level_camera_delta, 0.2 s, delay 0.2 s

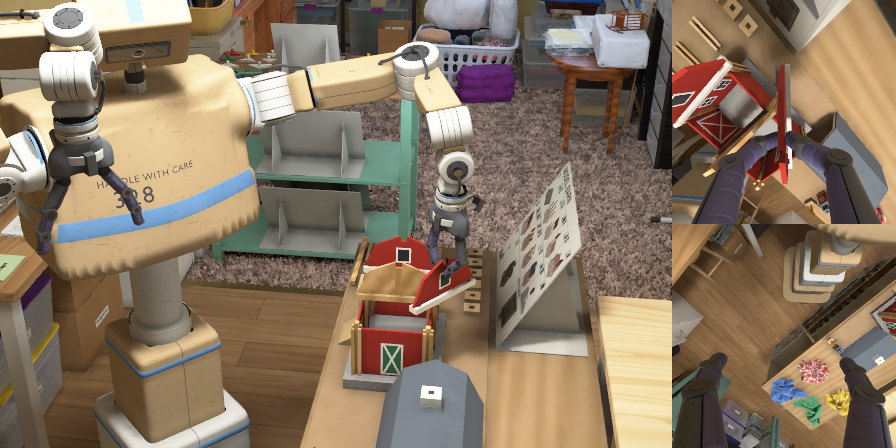R -366 646 1231, 0 100 0, 81 0 59, 126, tips 0 -74 146, 0 74 147. L 201 945 1614, -3 100 4, 65 5 -76, 0, tips 0 8 145, 0 -9 145. Base. Camera 1181, -1 46 89, 100 1 0

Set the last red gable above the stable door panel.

R500500500500500500500 L461501475500537501500t500480489i500530481
